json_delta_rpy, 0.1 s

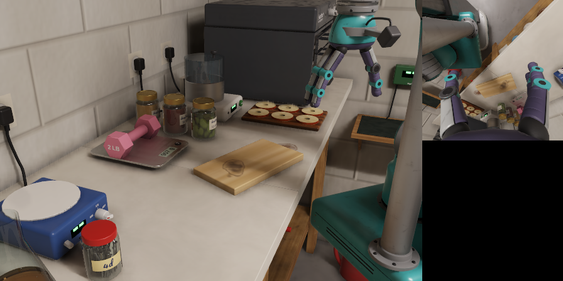R -3 279 1178, 0 0 -100, 0 100 0, 106, tips 0 -63 122, 10 62 123, -10 62 123. Camera -514 704 1372, 86 -32 -40, -36 -93 -1

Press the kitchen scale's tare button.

{"arm": {"thumb": {"thumb_x": 0.0, "thumb_y": 1.0, "thumb_z": 0.0}, "index": {"index_x": 0.0, "index_y": -1.0, "index_z": 0.0}, "middle": {"middle_x": 0.0, "middle_y": -1.0, "middle_z": 0.0}}}
